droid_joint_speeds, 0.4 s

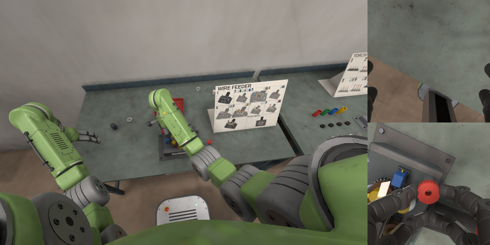R joints -28 16 22 71 126 140 130, 504 30 126, 0 0 -100, 91 41 0, 19, tips 19 -17 146, 18 18 145, -18 5 145, -18 -4 145. L joints 34 -19 80 52 121 147 -154, 418 423 203, 0 0 -100, 49 -87 0, 126, tips 18 74 147, 18 -74 147, -18 -74 147, -18 74 147. Torso joints 848. Base. Head -8 58. Camera 100 -8 830, 52 -8 -85, -14 -99 0

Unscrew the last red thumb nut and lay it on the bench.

[-0.01, 0.03, 0.11, -0.21, 0.07, -0.10, -1.31, 0.97, 0.001, 0.015, -0.012, 0.000, -0.018, -0.022, 0.000, -0.017, -0.023, 0.000, 0.017, -0.024, 0.00, 0.00, 0.00, 0.00, 0.00, 0.00, 0.00, 0.00, 0.000, 0.000, 0.000, 0.000, 0.000, 0.000, 0.000, 0.000, 0.000, 0.000, 0.000, 0.000, 0.000, 0.000, 0.000, 0.000, 0.00, 0.00]
